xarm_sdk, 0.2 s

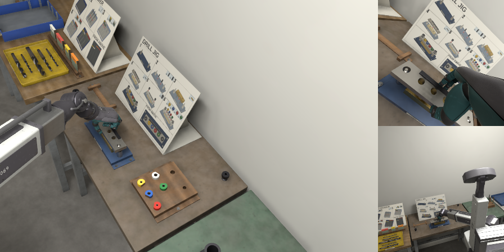R 562 410 77, -1 0 -100, 99 16 -1, 42, tips 15 18 122, 24 75 123, 5 75 124, -8 28 64, -17 31 56. Base. Camera 361 -523 1093, 36 59 -72, 89 -44 9
arm.set_servo_cartesian([561.6, 409.7, 77.0, -179.6, -0.2, 99.0])
arm.set_gripper_position(383)
arm.move_thumb(15.4, 18.3, 121.9)
arm.move_index(23.6, 75.5, 123.2)
arm.move_middle(5.1, 75.0, 123.5)
arm.move_ring(-8.0, 28.4, 64.5)
arm.move_little(-16.9, 31.1, 56.3)
base.move(0.0, 0.0, 0.0)

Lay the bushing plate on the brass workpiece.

arm.set_servo_cartesian([560.9, 409.5, 75.3, -179.6, -0.3, 98.9])
arm.set_gripper_position(246)
arm.move_thumb(17.3, 52.5, 109.8)
arm.move_index(22.3, 59.5, 120.1)
arm.move_middle(4.9, 53.4, 115.7)
arm.move_ring(-8.2, 28.5, 62.8)
arm.move_little(-16.5, 31.1, 57.1)
